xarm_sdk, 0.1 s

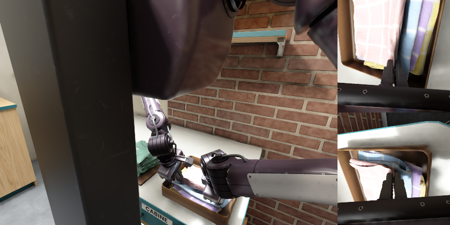R 268 -82 68, 47 3 -88, -88 -1 -47, 3. L 267 74 68, 47 -10 -88, -88 -1 -47, 3. Base. Camera -225 -207 530, 78 54 -32, 57 -82 1
right.set_servo_cartesian([267.8, -82.2, 68.3, -152.2, 1.2, -88.5])
right.set_gripper_position(25)
left.set_servo_cartesian([266.8, 74.4, 68.2, -151.8, -5.3, -92.3])
left.set_gripper_position(24)
base.move(0.0, 0.0, 0.0)

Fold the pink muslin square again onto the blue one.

right.set_servo_cartesian([268.1, -83.1, 68.4, -152.4, 1.2, -88.4])
right.set_gripper_position(125)
left.set_servo_cartesian([266.0, 73.6, 68.0, -151.8, -5.3, -92.3])
left.set_gripper_position(125)
base.move(-0.1, 0.1, 0.0)
